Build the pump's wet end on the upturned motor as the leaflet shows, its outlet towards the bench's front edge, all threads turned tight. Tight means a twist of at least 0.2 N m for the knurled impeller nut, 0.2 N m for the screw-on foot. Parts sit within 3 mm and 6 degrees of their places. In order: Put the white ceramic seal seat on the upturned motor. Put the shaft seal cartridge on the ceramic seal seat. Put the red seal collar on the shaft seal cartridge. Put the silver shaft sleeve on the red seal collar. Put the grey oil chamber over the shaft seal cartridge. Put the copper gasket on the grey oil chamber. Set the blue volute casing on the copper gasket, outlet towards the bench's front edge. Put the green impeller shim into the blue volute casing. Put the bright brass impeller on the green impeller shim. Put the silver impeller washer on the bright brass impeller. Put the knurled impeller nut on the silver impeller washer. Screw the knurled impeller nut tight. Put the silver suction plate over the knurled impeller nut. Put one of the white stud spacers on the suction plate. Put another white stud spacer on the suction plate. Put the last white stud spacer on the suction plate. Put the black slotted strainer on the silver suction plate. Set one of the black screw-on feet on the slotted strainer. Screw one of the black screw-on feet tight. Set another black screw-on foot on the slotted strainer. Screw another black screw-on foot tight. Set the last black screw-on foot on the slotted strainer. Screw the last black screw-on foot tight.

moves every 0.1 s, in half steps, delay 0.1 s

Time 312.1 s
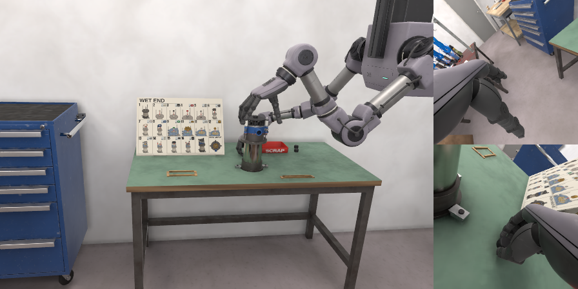C518 R546659712500600500401500487019t515530624i522563625m505564625r489540565l473538559e635577683 L534560506500600500600500505096t515512623i526395624m505394625r484394622l460398603e610570521

Rr500500497
Rr500500497l500500498
Rl500500498
Rm500487495r500500497l500500498
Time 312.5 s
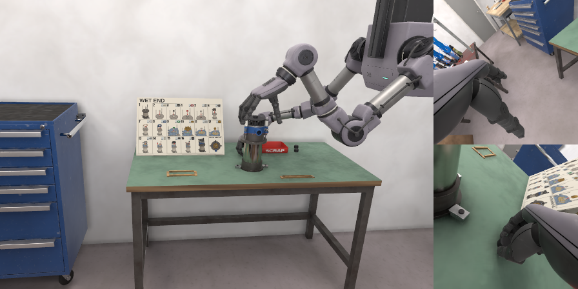C518 R546659712500600500401500487018t514531624i522562625m505564625r489540561l473538556e635577683 L534560506500600500600500505096t515512623i526395624m505394625r484394622l460398603e610570521

R500498500
R500490500r500501497l500501498
R500478500500498500500
R500460500500496500500
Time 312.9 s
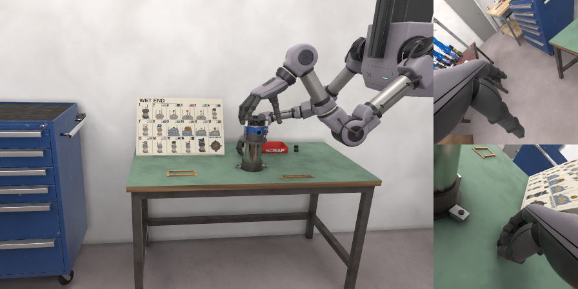C518 R546658712500600500401500487018t514531624i522562625m505564625r488541558l473538554e636578683 L534560506500600500600500505096t515512623i526395624m505394625r484394622l460398603e610570521

R495440496500490500500t504527490r500501499l500501498
R487420484500482500500
R477406471500474500500
R472398461500470500500
